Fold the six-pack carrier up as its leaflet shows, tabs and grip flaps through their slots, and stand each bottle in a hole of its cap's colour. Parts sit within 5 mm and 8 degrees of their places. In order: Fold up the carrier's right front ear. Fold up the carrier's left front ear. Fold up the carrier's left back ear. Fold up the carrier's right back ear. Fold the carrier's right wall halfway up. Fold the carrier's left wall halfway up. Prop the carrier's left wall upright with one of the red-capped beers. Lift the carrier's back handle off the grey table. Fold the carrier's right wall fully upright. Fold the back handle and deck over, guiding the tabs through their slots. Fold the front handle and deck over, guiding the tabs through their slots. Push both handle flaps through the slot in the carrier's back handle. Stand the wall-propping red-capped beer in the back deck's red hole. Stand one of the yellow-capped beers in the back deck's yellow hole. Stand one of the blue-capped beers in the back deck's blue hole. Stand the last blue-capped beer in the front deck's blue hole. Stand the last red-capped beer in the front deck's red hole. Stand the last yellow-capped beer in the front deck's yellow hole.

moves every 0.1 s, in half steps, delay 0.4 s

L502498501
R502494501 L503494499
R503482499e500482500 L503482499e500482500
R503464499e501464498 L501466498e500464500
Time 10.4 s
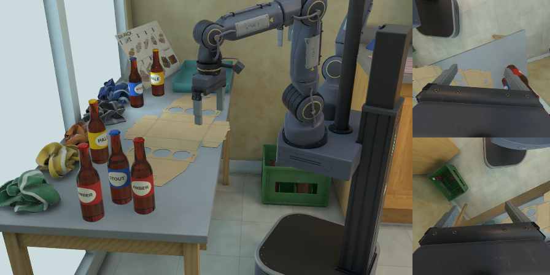C525 R586614734500600500449500414110e656550700 L502619537500600500449500414110e571548570

R500452500e500454500 L500452500e500454500
R502446501e500456500 L502444501e502456501
R502448501e500458500 L502446501e502456501
R503454499e500458500 L501454498e500458500
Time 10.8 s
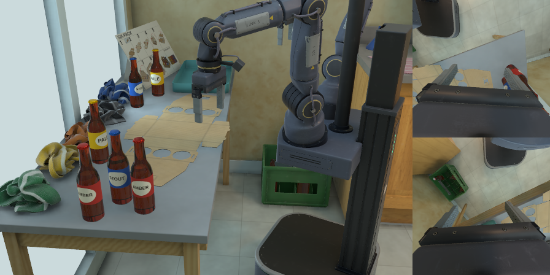C525 R586611734501600500449500414110e656549700 L502616537500600500449500414110e572546570

R501462498e500458500 L501462498e498460499
R501460498e500458500 L500460500e500458500
R502464501e500456500 L502464501e500456500
R502480501e500468500 L503480499e500468500
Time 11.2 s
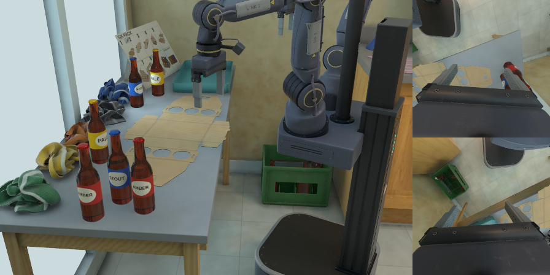C525 R586600734500600500449500414110e656540700 L502605537500600500449500414110e572537570

hold
hold
L502498501
hold
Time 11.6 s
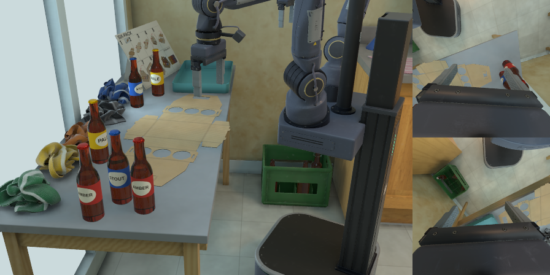C525 R586593734501600500449500414110e656531700 L502598537500600500449500414110e571528570

R503498499
B502501505
B507504517
B515508532
